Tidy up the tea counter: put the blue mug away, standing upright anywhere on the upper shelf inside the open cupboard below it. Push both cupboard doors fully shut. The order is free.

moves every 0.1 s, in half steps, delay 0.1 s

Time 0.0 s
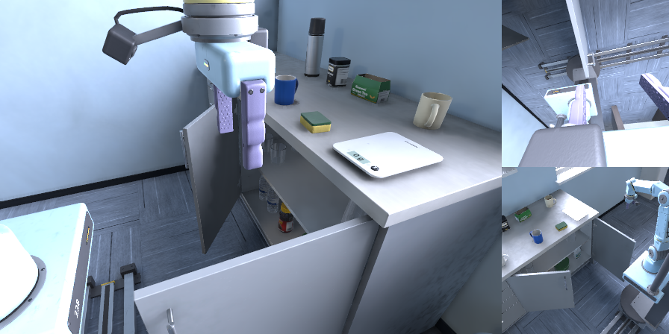C532 R493530326499600500536500407072e415457318

hold
B500503500
B500510500
B500520500
B500530500
B500539500
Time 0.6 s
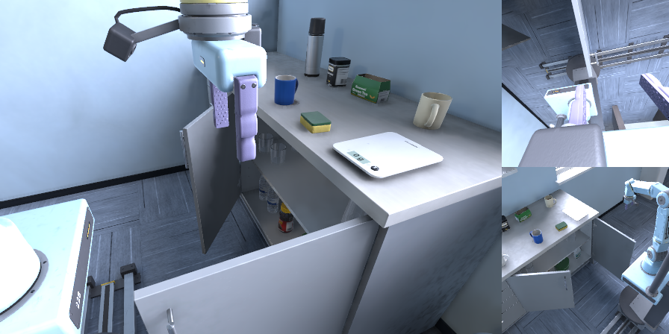C532 R490530335499600500536501407072e412457326

B501547500
B501553500
B500558500
B500562500
B501564499
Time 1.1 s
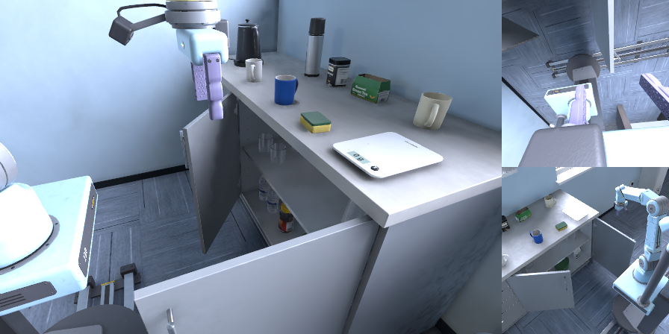C532 R480530361499600500536501407072e401457354

B501565499
B500564500
B500561500
B500557500
B500552500
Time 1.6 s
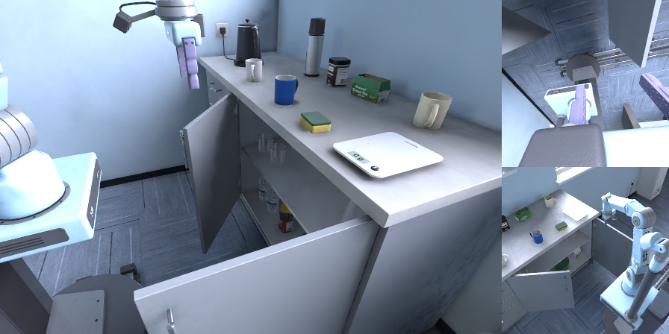C532 R468530393499600500536500407072e389457386

B501545500
B501536500
B500528500
B500519500
B500509500
